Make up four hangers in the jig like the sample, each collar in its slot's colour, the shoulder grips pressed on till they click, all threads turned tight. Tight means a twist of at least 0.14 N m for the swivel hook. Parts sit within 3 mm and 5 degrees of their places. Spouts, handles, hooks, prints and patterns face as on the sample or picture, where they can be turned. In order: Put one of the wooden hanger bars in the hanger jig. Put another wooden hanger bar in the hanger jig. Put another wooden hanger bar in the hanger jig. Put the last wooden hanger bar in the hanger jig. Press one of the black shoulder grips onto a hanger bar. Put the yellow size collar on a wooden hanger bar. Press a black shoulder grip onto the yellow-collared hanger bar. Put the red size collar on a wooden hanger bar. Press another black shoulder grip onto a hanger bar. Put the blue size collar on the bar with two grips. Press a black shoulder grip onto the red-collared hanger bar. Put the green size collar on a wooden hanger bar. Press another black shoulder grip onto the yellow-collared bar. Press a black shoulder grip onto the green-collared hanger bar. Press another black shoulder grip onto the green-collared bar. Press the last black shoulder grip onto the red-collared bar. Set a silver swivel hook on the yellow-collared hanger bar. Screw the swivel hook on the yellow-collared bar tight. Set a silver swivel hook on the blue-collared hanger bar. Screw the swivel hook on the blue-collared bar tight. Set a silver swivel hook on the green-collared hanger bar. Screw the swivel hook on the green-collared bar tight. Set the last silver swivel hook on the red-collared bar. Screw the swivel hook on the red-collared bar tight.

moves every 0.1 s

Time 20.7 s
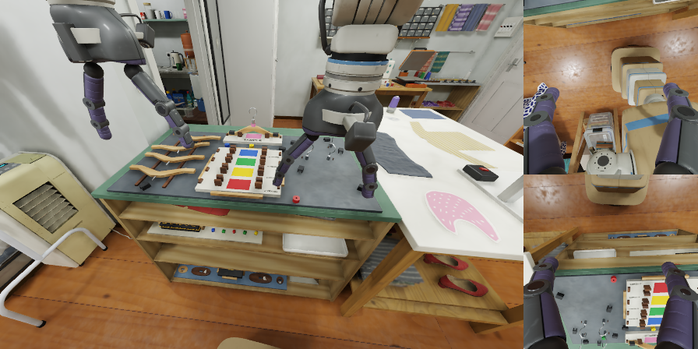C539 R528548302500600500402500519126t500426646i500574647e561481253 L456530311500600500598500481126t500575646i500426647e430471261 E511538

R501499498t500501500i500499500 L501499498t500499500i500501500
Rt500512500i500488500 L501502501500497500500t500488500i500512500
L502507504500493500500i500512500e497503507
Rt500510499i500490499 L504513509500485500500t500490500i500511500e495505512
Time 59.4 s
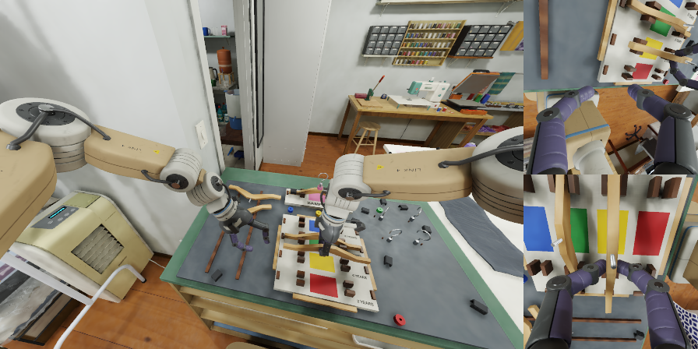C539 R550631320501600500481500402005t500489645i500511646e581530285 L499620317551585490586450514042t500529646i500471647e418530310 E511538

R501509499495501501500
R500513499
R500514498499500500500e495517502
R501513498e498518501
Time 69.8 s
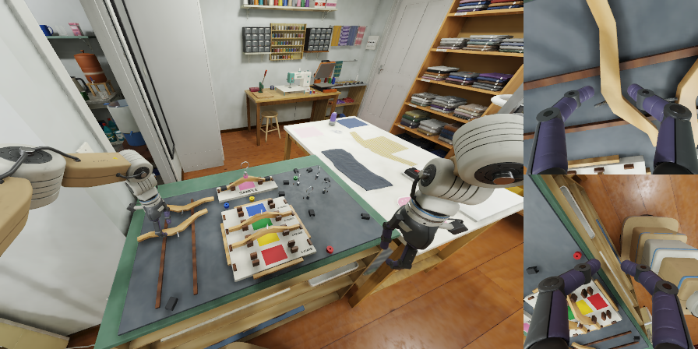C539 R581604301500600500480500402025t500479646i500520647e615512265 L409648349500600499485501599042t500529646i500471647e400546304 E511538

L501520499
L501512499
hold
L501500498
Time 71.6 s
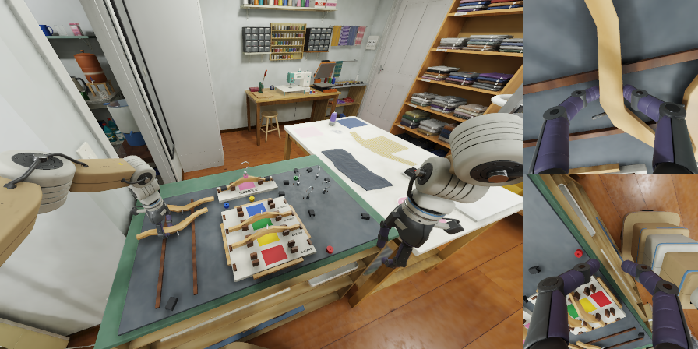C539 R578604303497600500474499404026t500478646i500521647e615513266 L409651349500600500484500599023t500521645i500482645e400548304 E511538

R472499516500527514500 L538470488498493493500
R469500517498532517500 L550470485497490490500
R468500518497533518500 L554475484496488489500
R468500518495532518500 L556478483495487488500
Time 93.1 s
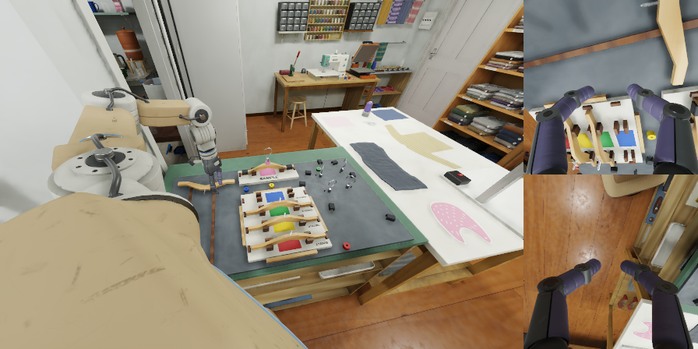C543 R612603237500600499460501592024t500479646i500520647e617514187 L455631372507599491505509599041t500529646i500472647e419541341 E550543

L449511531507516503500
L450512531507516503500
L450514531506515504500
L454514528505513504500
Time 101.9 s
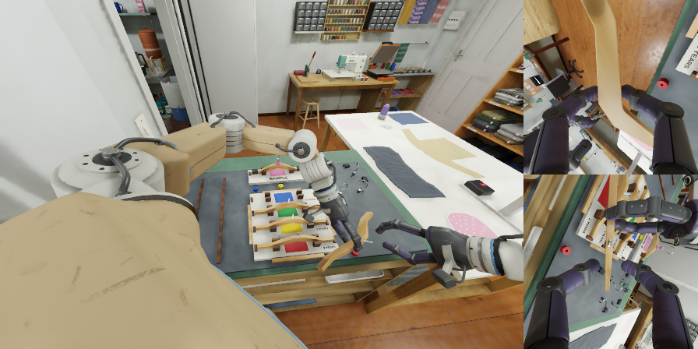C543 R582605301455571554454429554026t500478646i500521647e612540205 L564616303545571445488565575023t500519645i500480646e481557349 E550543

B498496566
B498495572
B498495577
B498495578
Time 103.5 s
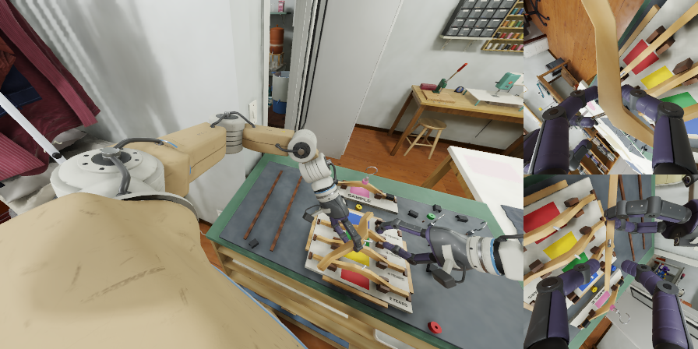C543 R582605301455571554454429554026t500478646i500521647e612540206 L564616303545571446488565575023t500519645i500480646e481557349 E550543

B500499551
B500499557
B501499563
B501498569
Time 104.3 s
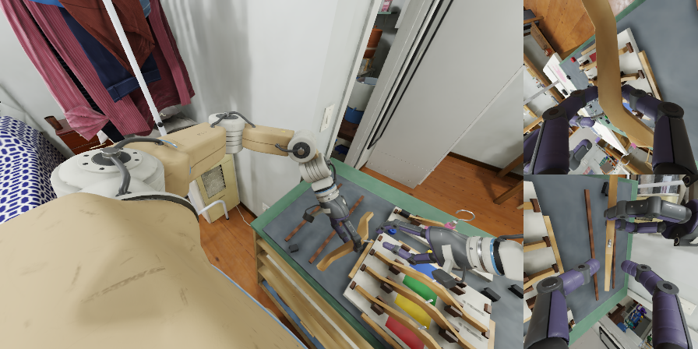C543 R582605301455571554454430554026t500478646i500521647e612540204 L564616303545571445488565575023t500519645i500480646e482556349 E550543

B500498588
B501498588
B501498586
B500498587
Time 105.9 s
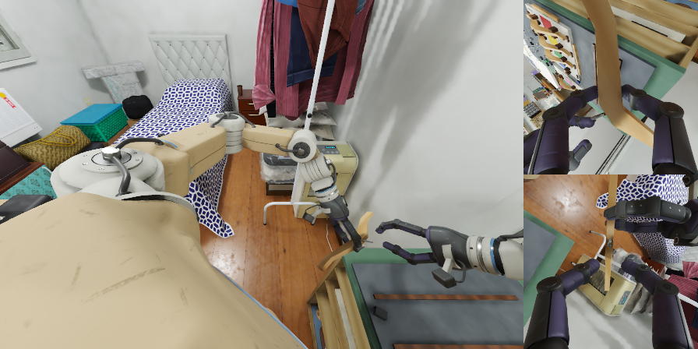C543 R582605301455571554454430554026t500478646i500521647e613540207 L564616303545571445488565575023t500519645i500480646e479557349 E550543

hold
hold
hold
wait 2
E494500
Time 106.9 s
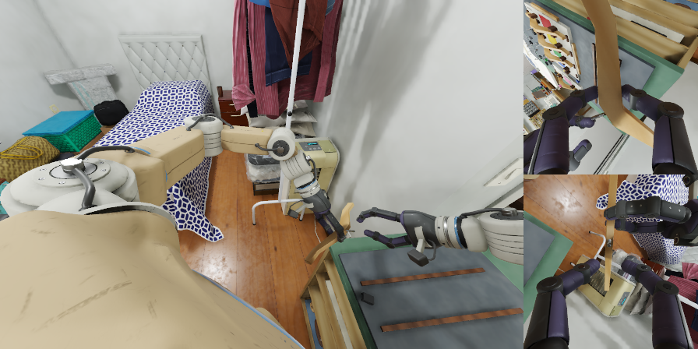C543 R569605313447571546446430546026t500478646i500521647e614540225 L551616312553571453477565572023t500519645i500480646e459556343 E541543

E365500
E345500
E333500
E330500
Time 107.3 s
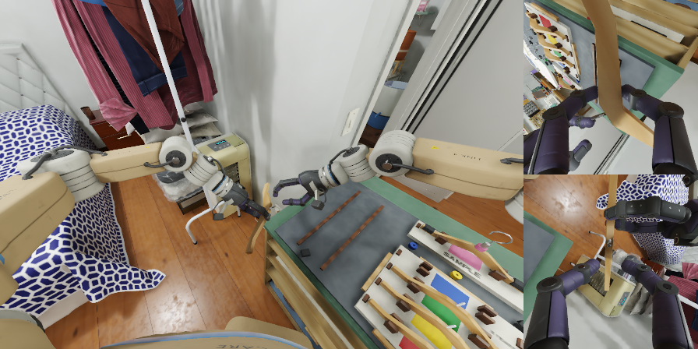C543 R509605335430571508430430508026t500478646i500521647e596540288 L495616324570571491440565546023t500519645i500480646e401556298 E507543

E333500
E343500
E362500
E389500
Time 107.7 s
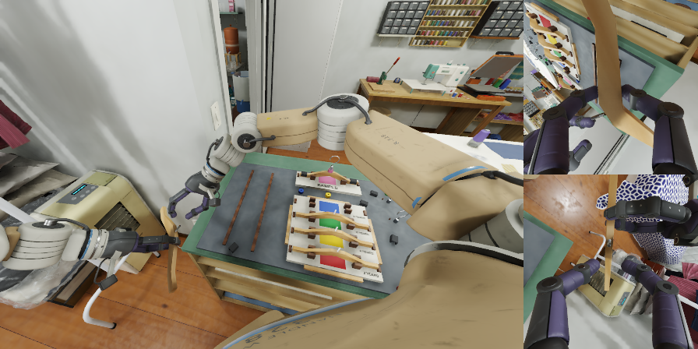C543 R440605315440571463440430462026t500478646i500521647e536540333 L435616298560571537424565499023t500519645i500480646e378556219 E468543

E420500
E452500
hold
hold
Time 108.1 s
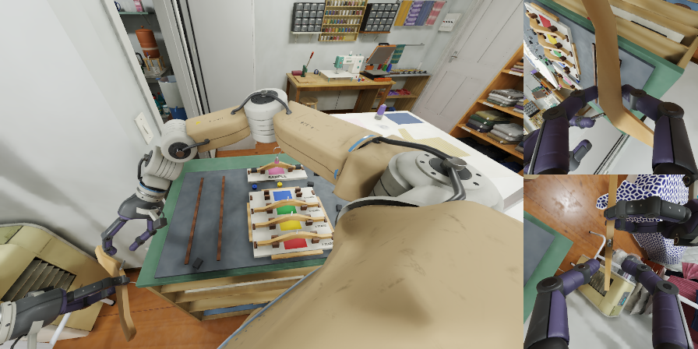C543 R418605294452571448453429447026t500478646i500521647e506540338 L418616277548571552427565478023t500519645i500480646e385557185 E452543

hold
hold
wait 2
R500503498499500500500
R497508496498500500500
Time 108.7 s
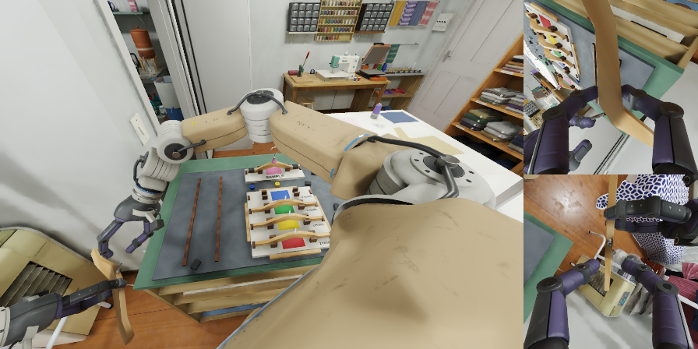C543 R417605293453571447453429447026t500478646i500521647e505540338 L418616276547571553428565477023t500519645i500480646e385556184 E452543

R493513492
R491515489499501500500
R491516488499501500500
R492514488
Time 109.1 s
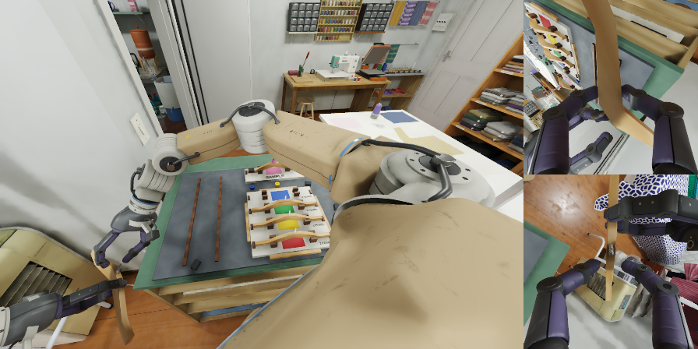C543 R413612290453570446453428449026t500478646i500521647e501545334 L418616276547571553428565477023t500519645i500480646e385557184 E452543

R495509491500500500500
R497505494
hold
hold
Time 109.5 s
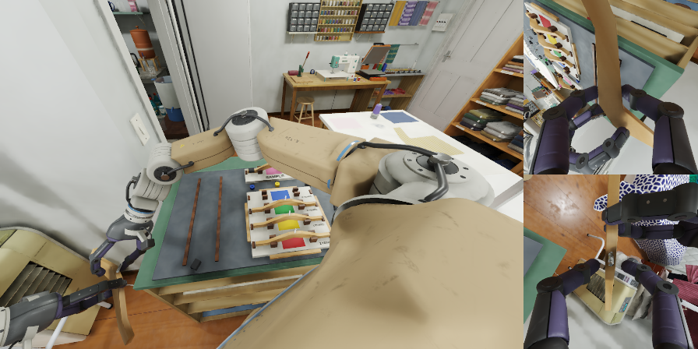C543 R411615287453570446452428449026t500478646i500521647e498547331 L418616276547571553428565477023t500519645i500480646e386557184 E452543

R502499500
hold
Rt500505500i500494500
hold
R501499499t500505500i500494500
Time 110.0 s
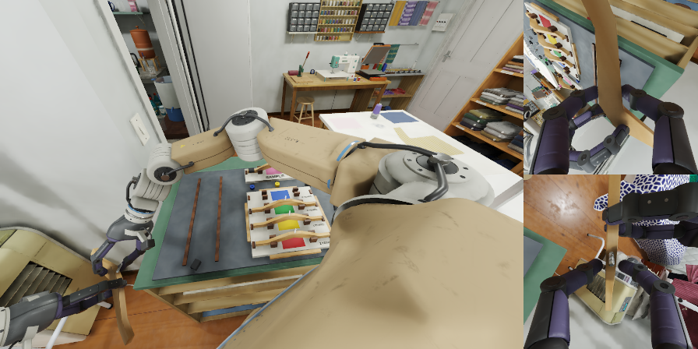C543 R411615287453570446452428449017t500483646i500516647e498547331 L418616276547571553428565477023t500519645i500480646e385557184 E452543

Rt500505500i500494500
Rt500505500i500494500
Rt500505500i500494500
Rt500501500i500497499
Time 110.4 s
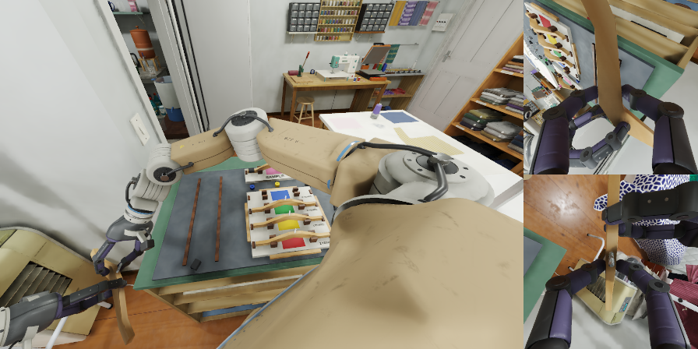C543 R411615287453570446452428449009t500487647i500512648e498548331 L418616276547571553428565477023t500519645i500480646e385557184 E452543

Rt500513494i500480490
Rt500525486i500464476
R502499500t500532479i500455465
Ri500456466
Rt500531480 Lt500481492i500529486
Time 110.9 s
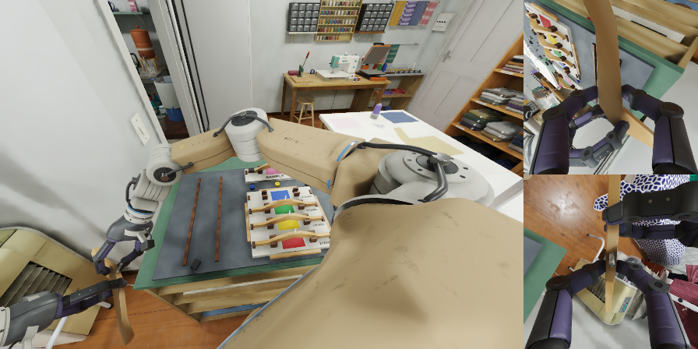C543 R411615287453570446453428449005t500489645i500510646e498548331 L418616276547571553428565478023t500519645i500480646e385557184 E452543

Lt500493498i500511497
Lt500501500i500499500
Lt500503500i500497500
Lt500504500i500496500
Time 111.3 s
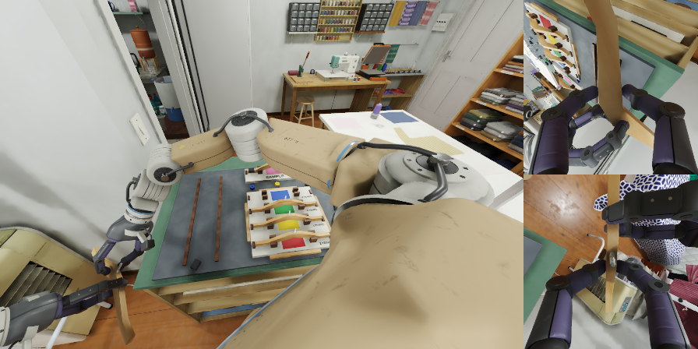C543 R411615287453570446452428449005t500489645i500510646e498548331 L418616276547571553428565478028t500522646i500478646e385557184 E452543

Lt500507500i500493500
hold
hold
Li500499500
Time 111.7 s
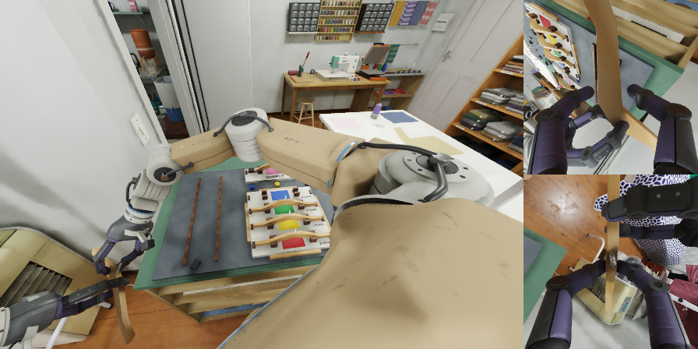C543 R411615287453570446452428449005t500489645i500510646e498548331 L418616276547571553428565477041t500529646i500471646e385557184 E452543

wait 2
L498493496
R503498500 L494487490499500501500
R510497506501499500500 L485478480495500505500
R518495513502498500500 L479472470489500510500
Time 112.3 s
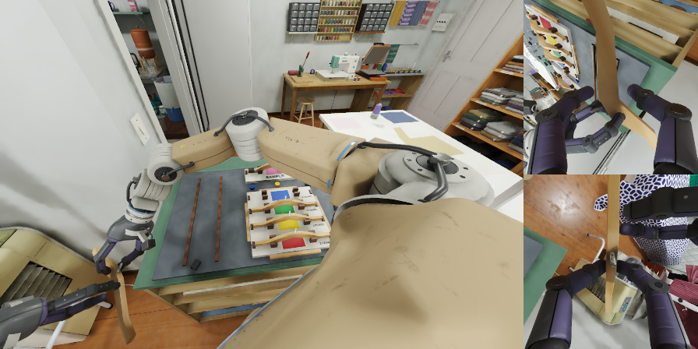C543 R412615287453570446453429448005t500489645i500510646e499547332 L415612272545573551426563476041t500529646i500471646e384553181 E452543

R532493525506496500500 L474473459480500518500
R543492534509494499500 L473480452472501524500e499442517
R549491539512492499500e531474523 L472487449469501527500e505436526
R549491540512491499500e530473519 L472492450471500526500e511440527
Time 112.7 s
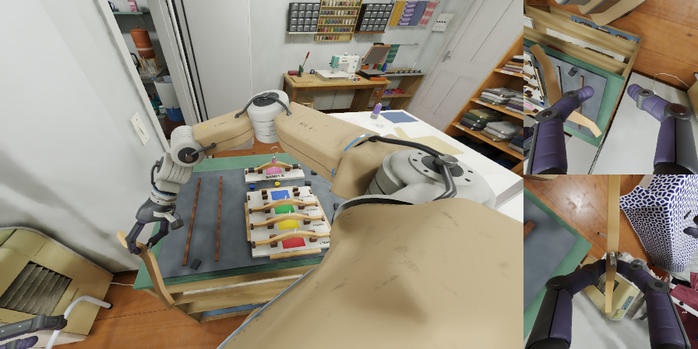C543 R427613300458576451457436437005t500489645i500510646e511540342 L402604253520595522412528461041t500529646i500471646e384531184 E452543

R549491539512491498500e530474516 L478495460478500520500e512455522
R549493539512491497500 L485497472485500512500e510471516
R548494538512490497500 L493498485492500506500
R549494539512489497500
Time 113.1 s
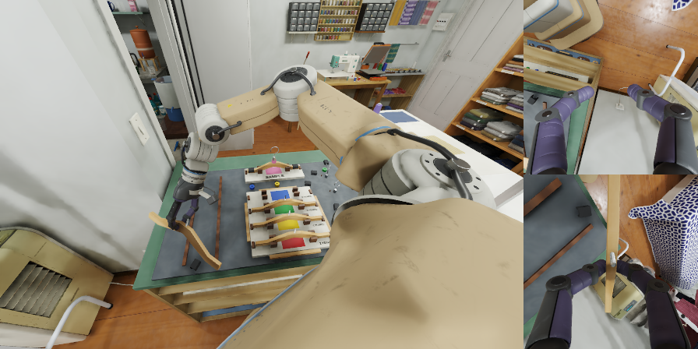C543 R446610317465585460464449422005t500489645i500510646e524530348 L395603240501600500410501457041t500529646i500471646e387518189 E452543

R549495540512489497500
R549495539512490496500
R550496540512490496500e526483502
R549497539511489495500e521484500
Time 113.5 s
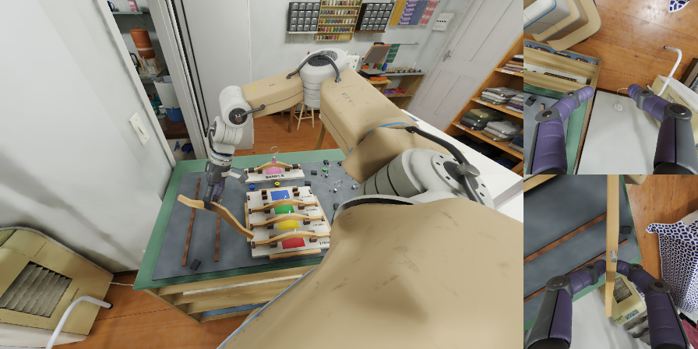C543 R467609333473592471475464410005t500489645i500510646e538524350 L395604240500600500409500458041t500529646i500471646e387518190 E452543

R548499539511489495500e520490500
R548500538510489495500e521498501
R548502539510489495500e522505502
R548504539510489495500e519505501
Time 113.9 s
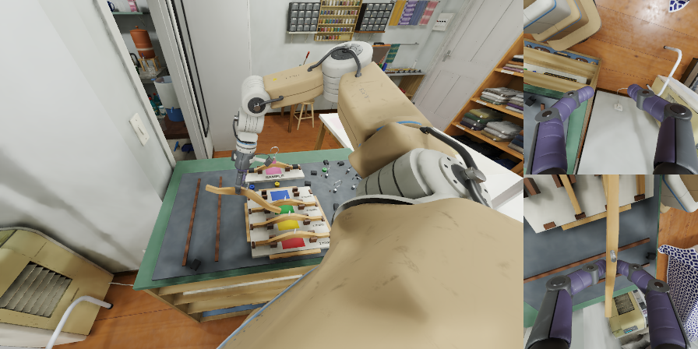C543 R487610350483597481488478403005t500489645i500510646e549522351 L394604240500600500409500458041t500529646i500471646e387518190 E452543

R548507538510489494500
R547509538510489494500
R546513538510489493500e512510501
R545519537509489493500e511512501
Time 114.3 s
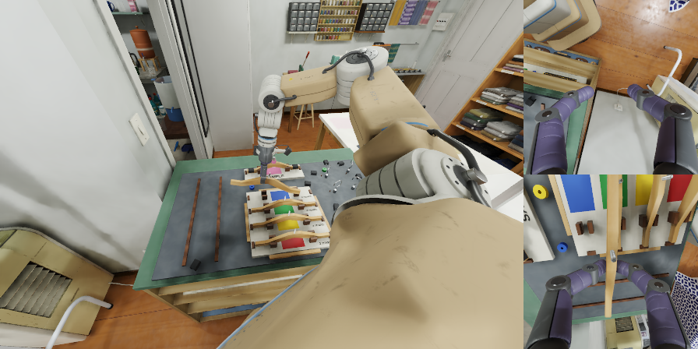C543 R506615367492599492502492400005t500489645i500510646e557525351 L394604240500600500409500458041t500529646i500471646e387518190 E452543

R539528531508491494500e506517502
R531534525507493495500e502522503
R519530514504495497500e500520503
R509522506e497516502
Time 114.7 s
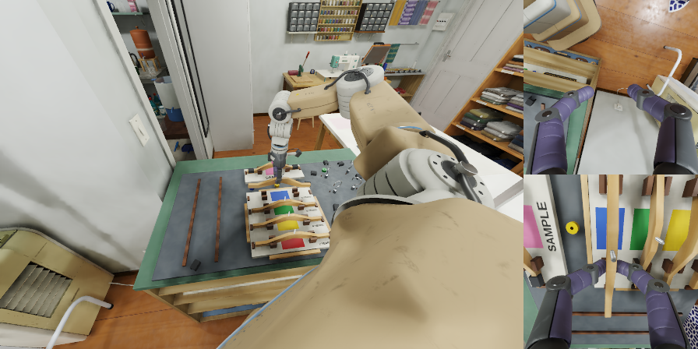C543 R519628377499600499513499401005t500489645i500510646e559533351 L394604240500600500409500458041t500529646i500471646e386519190 E452543

R503511501
R500503499
R500498498501500500500
R500498498
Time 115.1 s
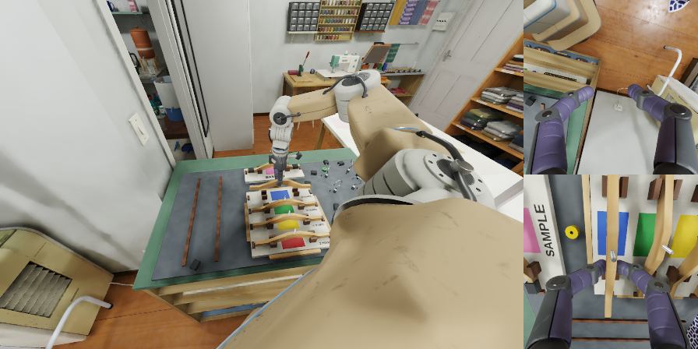C543 R520631378500600500513500401005t500489645i500510646e559535351 L394603240500600500409500458041t500529646i500471646e387518189 E452543

hold
hold
hold
R499498498
R499498497 L500500497
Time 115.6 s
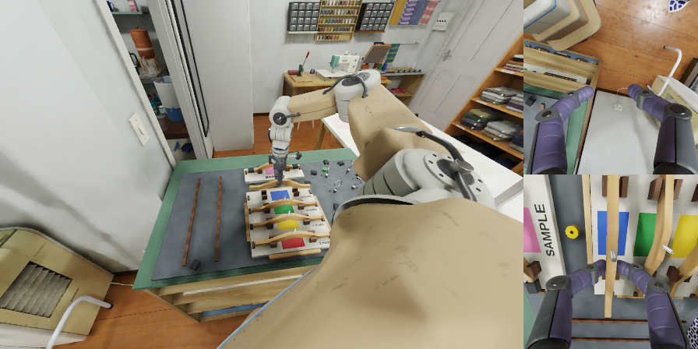C543 R519631378500600500513500401005t500489645i500510646e559535351 L394604240500600500409500458041t500529646i500471646e386518190 E452543

R499498497
L500499497
hold
hold
R499500498500500497500
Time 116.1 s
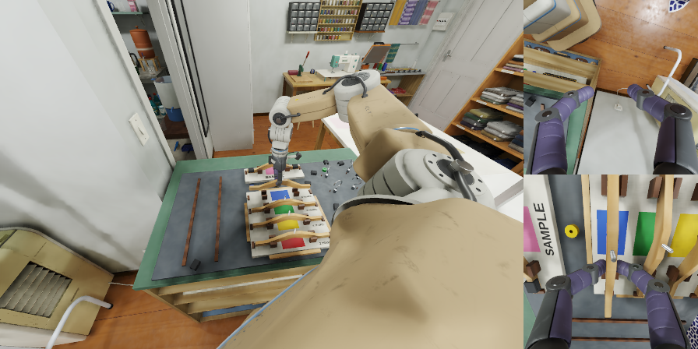C543 R519631378500600500513500401005t500489645i500510646e559535351 L394604239500600500409500458041t500529646i500471646e386518189 E452543

R497502498499500493500
R496507498498500492500
R497511497498500493500
R499512498t500530481i500455465
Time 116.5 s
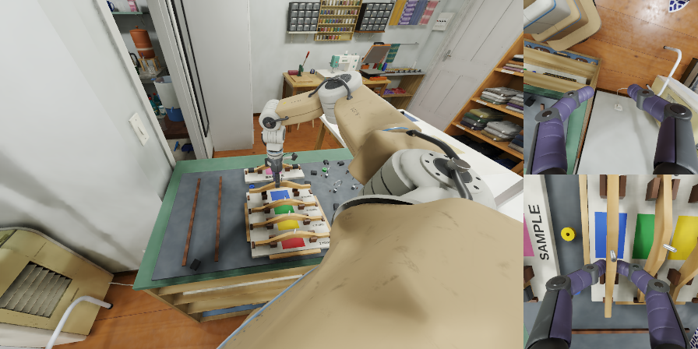C543 R518634378509600497513496401005t500489645i500510646e550536352 L394604239500600500409500458041t500529646i500471646e387518189 E452543

R500509498
R502507498
R501507498501500500500
R500507498
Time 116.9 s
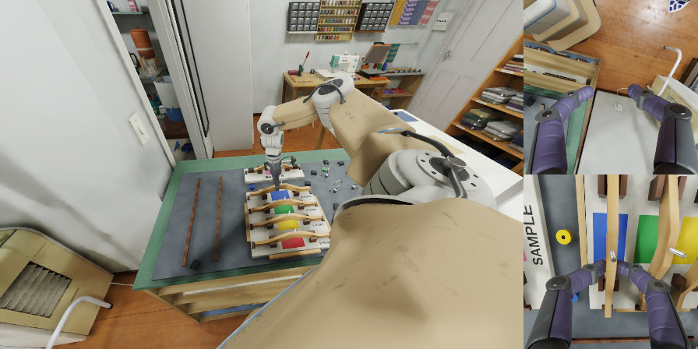C543 R518638378510599497513496401005t500489645i500510646e548538352 L394604239500600500409500458041t500529646i500471646e386518189 E452543

R500507499
R500506499
R500504498
R500501498
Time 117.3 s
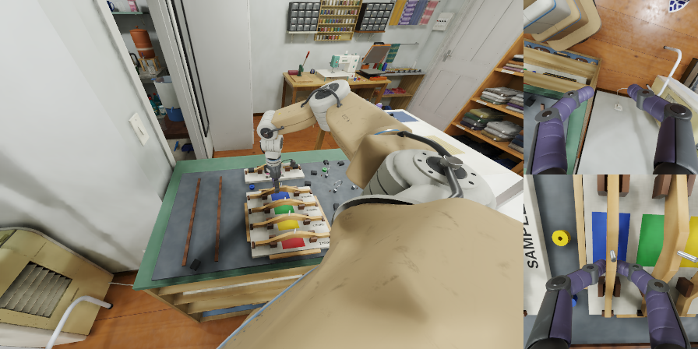C543 R518642378511599498513496401005t500489645i500510646e547540352 L394604239500600500409500458041t500529646i500471646e387518189 E452543

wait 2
Rt500516492i500474486
Rt500501500i500499500
Rt500498500i500502500
Rt500496500i500504500
Rt500493500i500508500
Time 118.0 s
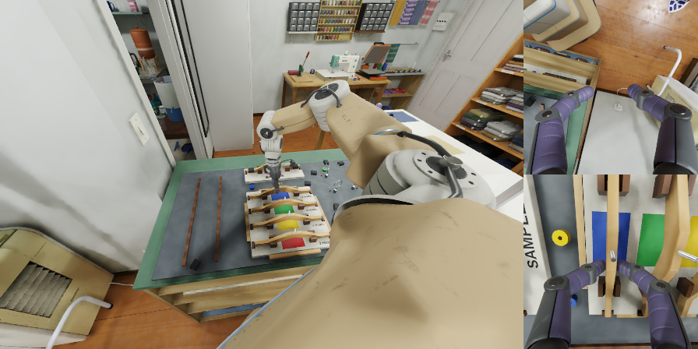C543 R518642378511599498513496401011t500486645i500513647e547540352 L394604239500600500409500458041t500529646i500471646e386518189 E452543

Rt500491501i500508500
Rt500496501i500505500
hold
hold
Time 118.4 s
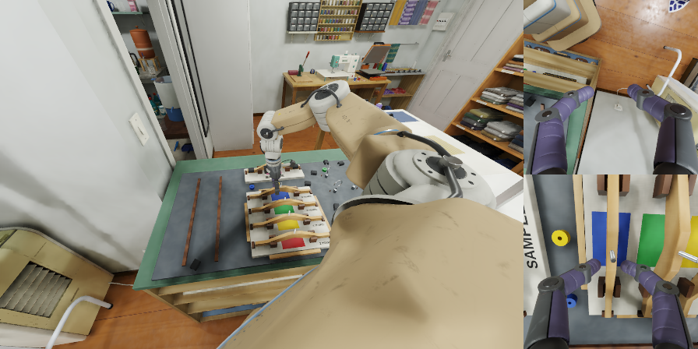C543 R518642378511599498513496401024t500480646i500520647e547541352 L394604239500600500409500458041t500529646i500471646e386518189 E452543

hold
R500491499t500494500i500506500
R499482499500501500500t500493500
R501469498500502500500
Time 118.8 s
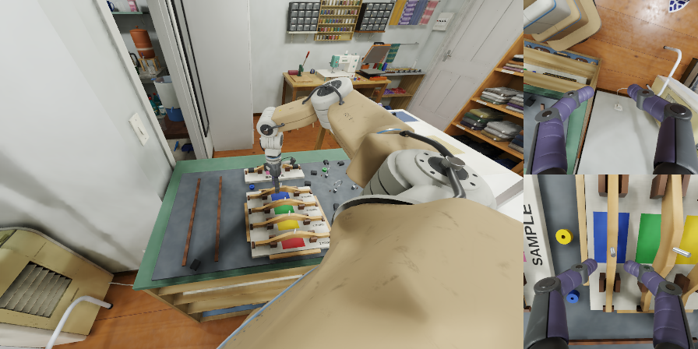C543 R518637378510599498512496401034t500474646i500525647e547539352 L394604239500600500409500458041t500529646i500471646e386518189 E452543

R507461496500505500500t500498500
R525466493502519500500
R543480489504533501500
R554492487504541501500
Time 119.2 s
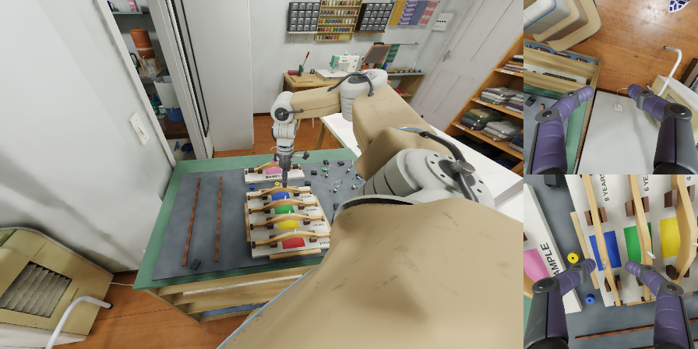C543 R530626375508600499480500402036t500473646i500526647e562534351 L394604239500600500409500458041t500529646i500471646e387518189 E452543

R555498487503543501500
R553501487503543501500
R552503487503543502500
R554505486503543502500
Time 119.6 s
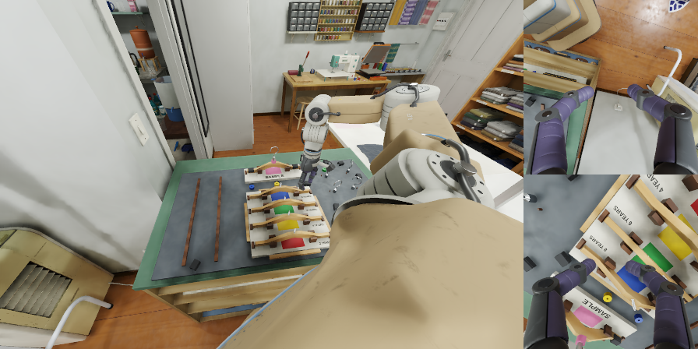C543 R552628370505600499427503432037t500473646i500526647e585538342 L394604239500600500409500458041t500529646i500471646e386518189 E452543

R554508486503543502500
R553511486502543501500
R553514487501543502500e531504472
R549517488501540502500e525499473
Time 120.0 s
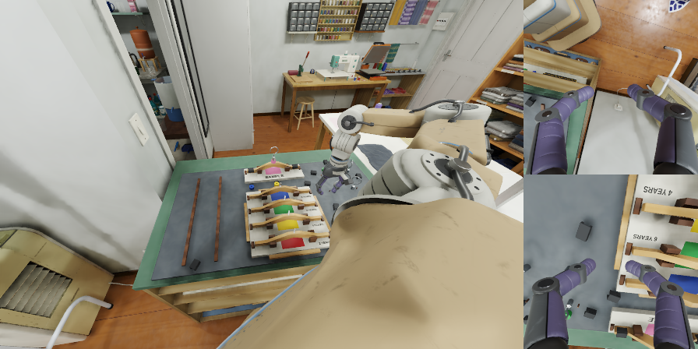C543 R573633366501600499401501486037t500473646i500526647e601543330 L394604240500600500409500458041t500529646i500471646e386519189 E452543

R546520489502538501500e520500476
R532520492501526501500
R517518495501513501500
R507510497
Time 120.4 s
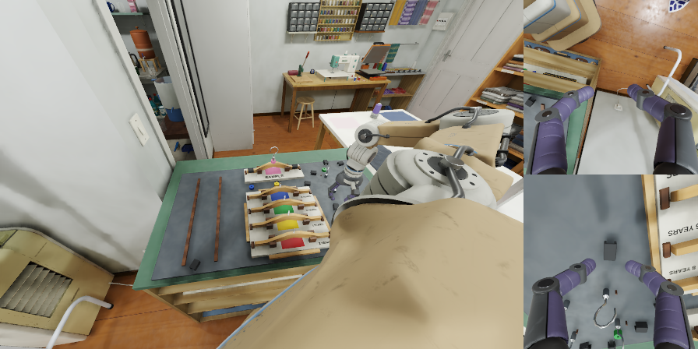C543 R585642363500600500402500518037t500473646i500526647e606543323 L394604240500600500409500458041t500529646i500471646e386519190 E452543

hold
hold
hold
R499505499
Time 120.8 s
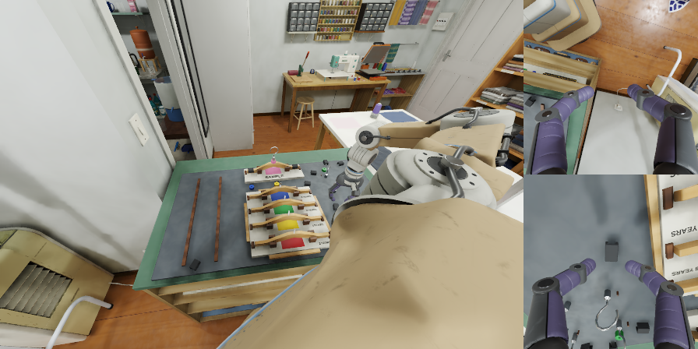C543 R585642363500600501402500518037t500473646i500526647e607543322 L394604240500600500409500458041t500529646i500471646e386519190 E452543

R498512499500500499500
R498519499
R499522499
R500518499
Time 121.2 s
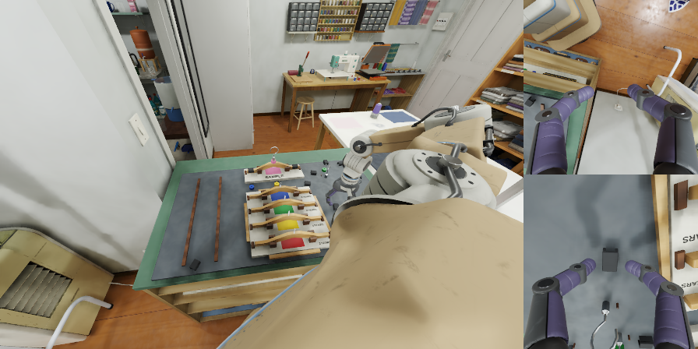C543 R584651363501600500402501518037t500473646i500526647e603543327 L394604240500600500409500458041t500529646i500471646e386519189 E452543

R501511499
R501504498
hold
hold
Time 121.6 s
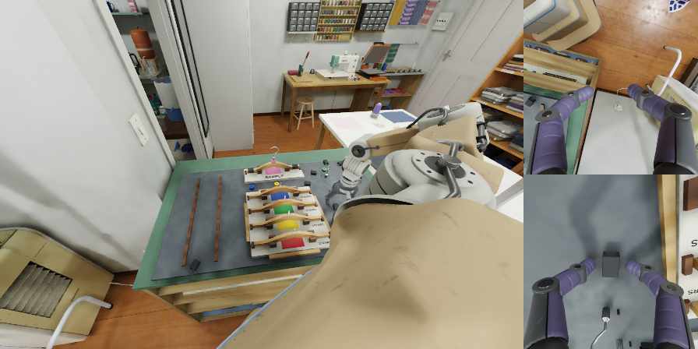C543 R585653363501600500402501518037t500473646i500526647e602544328 L394604239500600500409500458041t500529646i500471646e386519189 E452543

hold
R500499499t500506500i500494500
R500500499t500512500i500488500
Rt500512500i500488500e496497506
Rt500509497i500487496
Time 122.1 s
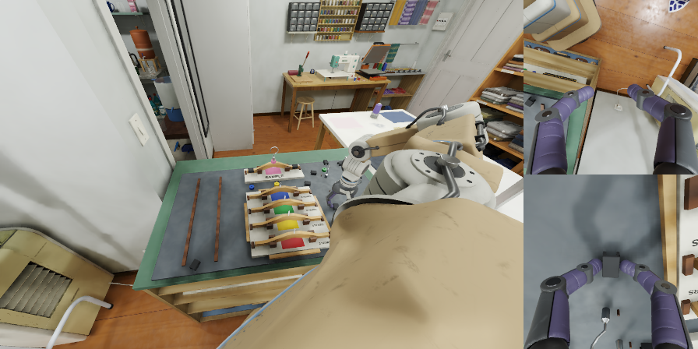C543 R585654363501600500402501518018t500483646i500518647e601543329 L394604240500600500409500458041t500529646i500471646e386519189 E452543

Rt500519491i500472486
Rt500528484i500460474
Ri500461476
Rt500529484i500459474
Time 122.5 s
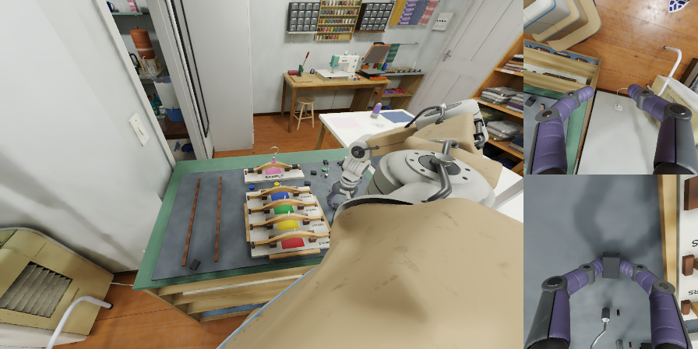C543 R585654363501600500402501518014t500485645i500515646e601543329 L394604240500600500409500458041t500529646i500471646e386519189 E452543

Rt500530483i500458472
Ri500457471
R500497498
R499491498
R497483499500498500500
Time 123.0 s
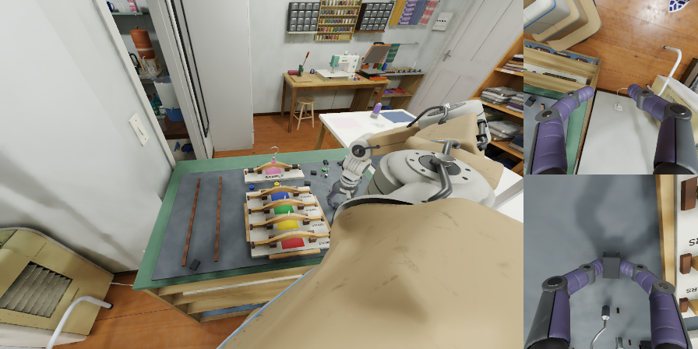C543 R584652363501600500402501518014t500485645i500515646e602543329 L394604239500600500409500458041t500529646i500471646e386519189 E452543

R485471501499491500500
R470462502500483500500
R456462504500474500500
R449468505500469500500
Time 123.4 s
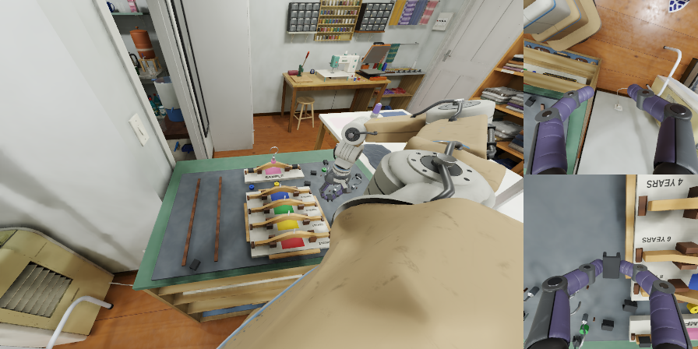C543 R571638365501600501400501491014t500485645i500515646e602541328 L394604240500600500409500458041t500529646i500471646e386519190 E452543

R444474506499466500500
R442478506499465500500
R442483505499465500500
R441485505500464500500
